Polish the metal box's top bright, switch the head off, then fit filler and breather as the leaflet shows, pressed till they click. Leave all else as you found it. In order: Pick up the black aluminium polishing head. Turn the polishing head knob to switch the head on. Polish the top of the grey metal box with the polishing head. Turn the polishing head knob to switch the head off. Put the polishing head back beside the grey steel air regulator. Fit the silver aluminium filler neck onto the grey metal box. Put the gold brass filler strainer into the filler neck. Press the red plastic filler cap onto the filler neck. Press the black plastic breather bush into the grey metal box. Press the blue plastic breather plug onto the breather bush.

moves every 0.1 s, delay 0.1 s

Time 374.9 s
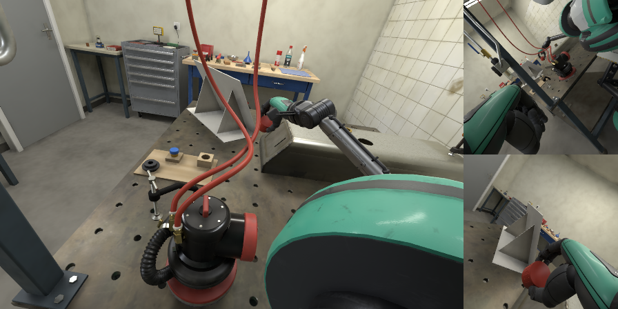C534 R541566405485586549475449582040t514518624i524573625m506573625r490543555l478542551e598568296 L394557212523591535449542425000t521456580i517453624m506456574r490460566l478462560e427522122 E450528

R549480493488505497500e505488501
R548481494487506497500
R549482496487507497500
R549483498487508497500
R550486500487509497500
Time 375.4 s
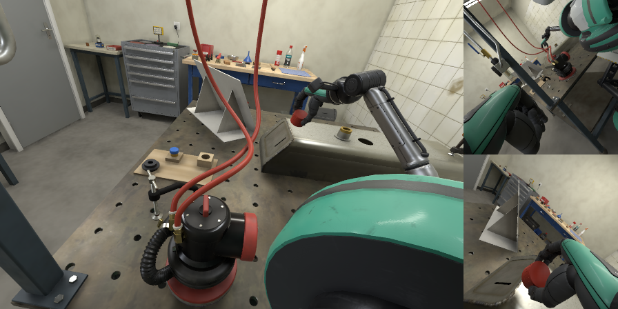C534 R564556401492594533480466592040t514518624i524573625m506573625r490543555l478542551e600562297 L394557212523591535449542425000t521456580i517453624m506456574r490460566l478462560e427522122 E450528

R551489502487509498500
R551491504487510498500
R551494507487511499500e495477517
R551497510489511499500e494476517
R546501512491509499500
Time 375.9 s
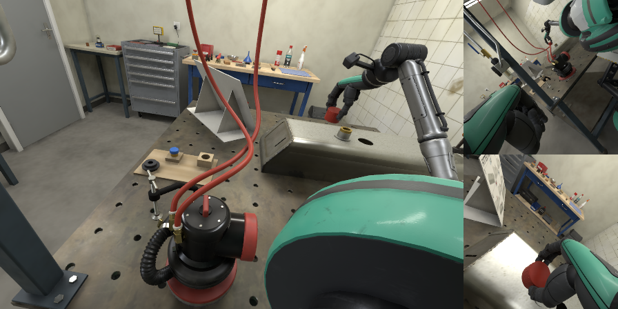C534 R593550401499600509497491600040t514518624i524573625m506573625r490543555l478542551e598553305 L394557212523591535449542425000t521456580i517453624m506456574r490460566l478462560e427522122 E450528

R538504511494507499500
R522503507497504499500
R508501502499502499500
hold
hold
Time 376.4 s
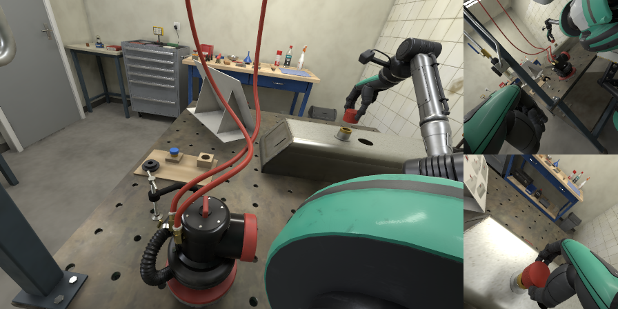C534 R608551405499600500507501600040t514518624i524573625m506573625r490543555l478542551e595546311 L394557212523591535449542425000t521456580i517453624m506456574r490460566l478462560e427522122 E450528

R501509500501500500500
R501517500502500501500
R502519500
R501514500
R500507500
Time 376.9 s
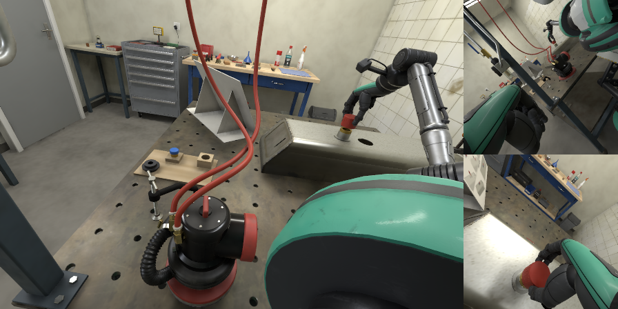C534 R609556405499600501507499600040t514518624i524573625m506573625r490543555l478542551e596549309 L394557212523591535449542425000t521456580i517453624m506456574r490460566l478462560e427522122 E450528

hold
hold
hold
R500500500
R500503500
R500505500
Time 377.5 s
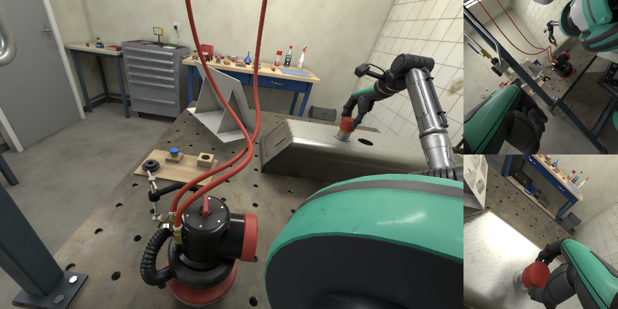C534 R609558405499600501507499600040t514518624i524573625m506573625r490543555l478542551e597550308 L394557212523591535449542425000t521456580i517453624m506456574r490460566l478462560e427522122 E450528

R500507500
R500507500
R500506500
R500506500
R500507499
